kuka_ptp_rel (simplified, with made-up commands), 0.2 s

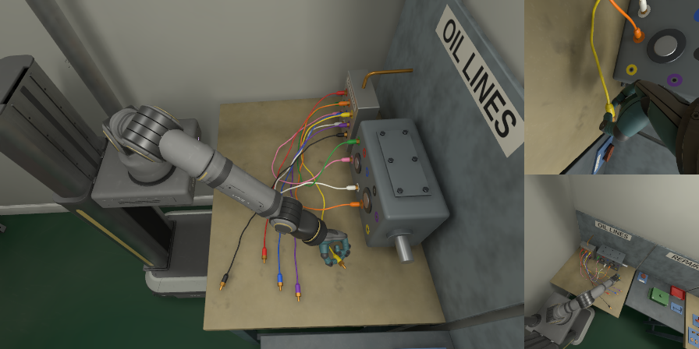R joints 50 47 24 89 -27 1 -63, 577 -303 54, 24 -65 -72, 85 50 -17, 3, tips 15 28 90, 15 49 92, 6 38 52. Torso joints 570. Base. Camera 431 -516 810, -5 54 -84, 100 -1 -7

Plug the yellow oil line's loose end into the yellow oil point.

PTP_REL {A1 8.73, A2 2.99, A3 12.23, A4 1.38, A5 -4.77, A6 7.16, A7 -10.80}
GRIP(0.0)
SET_thumb({thumb_x 0.1, thumb_y 1.0, thumb_z -0.6})
SET_index({index_x 0.5, index_y -1.1, index_z -0.6})
